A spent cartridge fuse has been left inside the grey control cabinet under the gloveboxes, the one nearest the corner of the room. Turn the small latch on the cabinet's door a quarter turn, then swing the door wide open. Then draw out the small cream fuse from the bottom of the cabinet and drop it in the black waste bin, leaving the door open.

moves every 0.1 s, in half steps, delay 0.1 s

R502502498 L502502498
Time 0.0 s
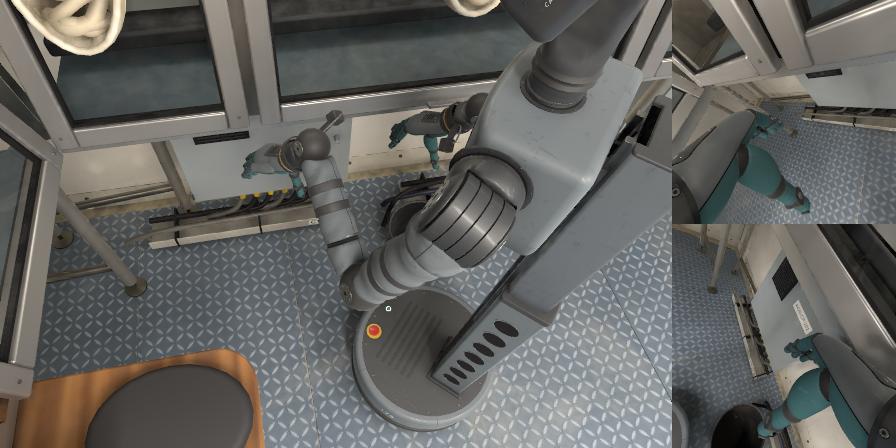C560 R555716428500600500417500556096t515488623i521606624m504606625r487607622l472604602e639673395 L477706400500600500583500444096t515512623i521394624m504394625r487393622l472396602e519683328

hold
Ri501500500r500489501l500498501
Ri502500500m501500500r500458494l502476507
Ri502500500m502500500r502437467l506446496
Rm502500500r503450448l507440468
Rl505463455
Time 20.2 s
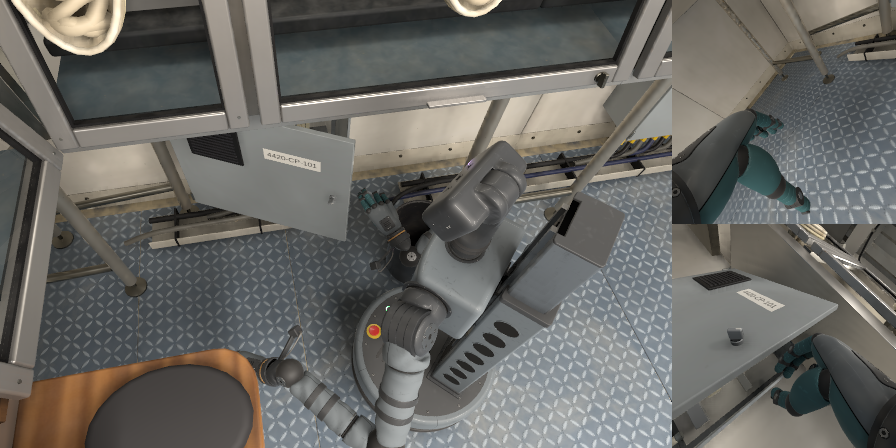C560 R535790451461525589453412504020t515530624i524565626m507565625r490540566l479539560e620770439 L453813325485599504595515472096t515512623i521394624m504394625r487393622l472396602e536768274

R493496566486468514500
R468496550486468514500
R445496537486468514500
R431496524488470514500
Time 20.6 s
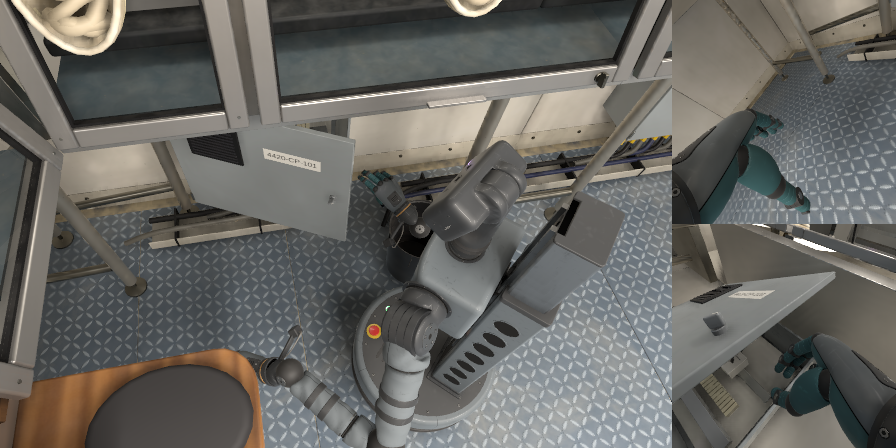C560 R528788465435528571463407503020t515530624i524565626m507565625r490540566l479539560e620761447 L453813325485599504595515472096t515512623i521394624m504394625r487393622l472396602e536768274

R426496508490470512500
R436496490491474508500
R454494467498482502500
R469492450504488499500
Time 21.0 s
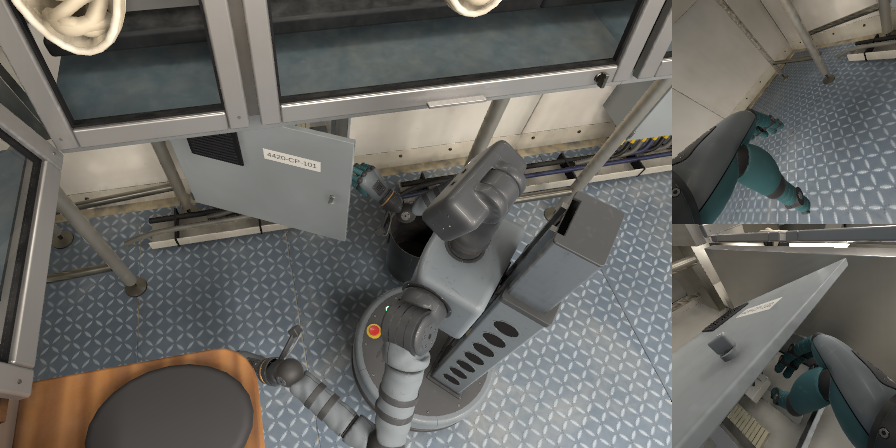C560 R513787462422527556468405501020t515530624i524565626m507565625r490540566l479539560e614763449 L453813325485599504595515472096t515512623i521394624m504394625r487393622l472396602e536768274

R478492441506492499500
R479490433510494496500e487510496
R477488421513492494500
R471484412515490493500
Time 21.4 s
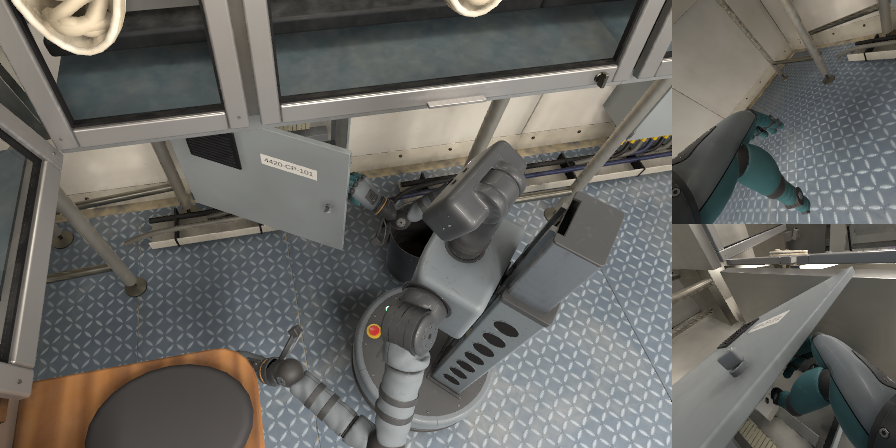C560 R509785450419526553466406494020t515530624i524564626m507565625r490540566l479539560e611766447 L453813325485599504595515472096t515512623i521394624m504394625r487393622l472396602e536768274

R466482404515488491500
R464480403517486491500
R458478406517486493500
R454478408517486493500
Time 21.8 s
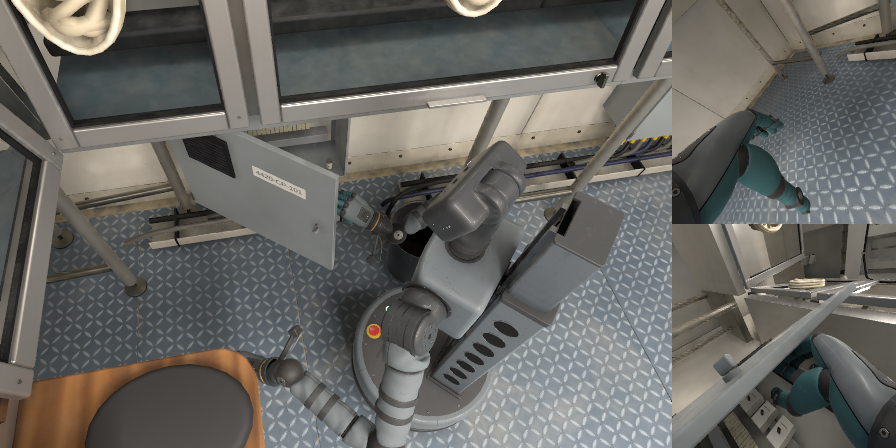C560 R500780429416525549462410480020t515530624i524564626m507565625r490540566l479539560e605772442 L453813325485599504595515472096t515512623i521394624m504394625r487393622l472396602e536768274

R451480411519486491500
R447480413519486491500e443520477
R442480416517486491500e435516474
R438480419517486491500e430514471
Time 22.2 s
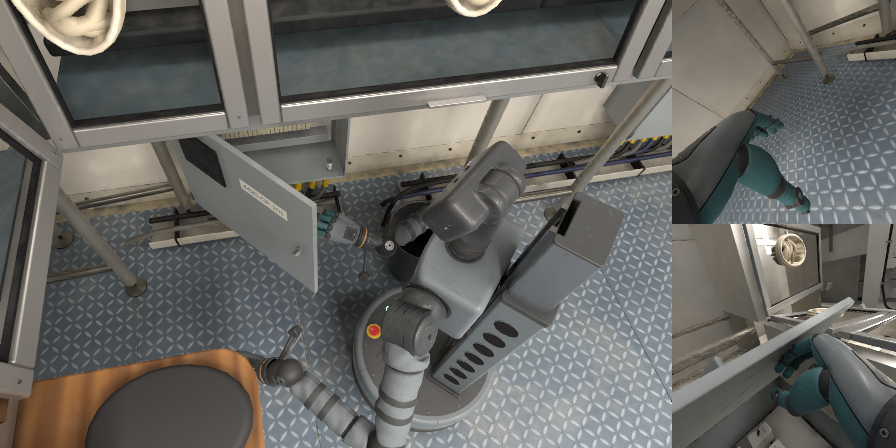C560 R486775406413524543458417462020t515530624i524564626m507565625r490540566l479539560e592777436 L453813325485599504595515472096t515512623i521394624m504394625r487393622l472396602e536768274

R434478422519486493500e428508467
R433478424519486491500e424502468
R432478430519486491500e420492473
R431480436517486491500e414478482
